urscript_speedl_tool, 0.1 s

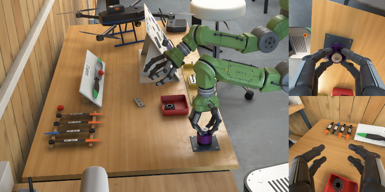R -2 814 1671, -78 55 -31, -37 0 93, 60, tips 18 -38 147, 18 38 147, -18 38 147, -18 -38 147. L 182 929 1441, -1 100 0, -97 -1 -24, 21, tips 18 18 147, 18 -19 147, -18 -18 147, -18 19 147. Base. Camera 994, -2 48 88, 100 4 0

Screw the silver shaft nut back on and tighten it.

speedl(in_tool([0.000, 0.000, 0.000, 0.00, 0.00, 0.00]), a=5) # right
rq_move(134) # right
set_thumb([0.000, 0.000, 0.000]) # right
set_index([0.000, 0.000, 0.000]) # right
set_middle([0.000, 0.000, 0.000]) # right
set_ring([0.000, 0.000, 0.000]) # right
speedl(in_tool([0.000, 0.000, 0.000, 0.00, 0.00, 0.00]), a=5) # left
rq_move(228) # left
set_thumb([0.000, -0.030, 0.000]) # left
set_index([0.000, 0.030, 0.007]) # left
set_middle([0.000, 0.027, -0.001]) # left
set_ring([0.000, -0.024, 0.000]) # left
set_base([0.000, 0.000, 0.00])
